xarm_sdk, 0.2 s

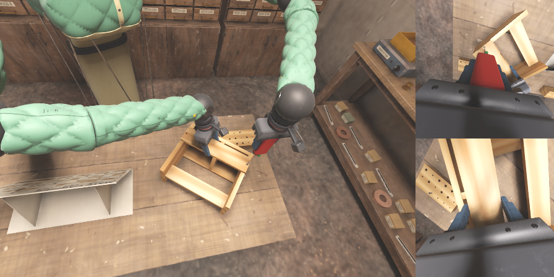R 696 138 158, 32 16 -93, 46 -89 0, 69. L 838 209 322, 0 0 -100, -42 -91 0, 42. Base. Camera 950 -182 868, -35 39 -85, 58 80 13
right.set_servo_cartesian([696.0, 138.4, 158.1, 180.0, -21.1, 27.1])
right.set_gripper_position(536)
left.set_servo_cartesian([837.9, 209.4, 321.5, -179.9, 0.0, -24.7])
left.set_gripper_position(323)
base.move(0.0, 0.0, 0.0)

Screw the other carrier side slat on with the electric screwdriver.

right.set_servo_cartesian([695.6, 138.0, 149.0, 179.8, -20.6, 27.2])
right.set_gripper_position(458)
left.set_servo_cartesian([837.7, 209.1, 312.9, -179.9, -0.1, -24.9])
left.set_gripper_position(247)
base.move(0.1, 0.0, 0.0)
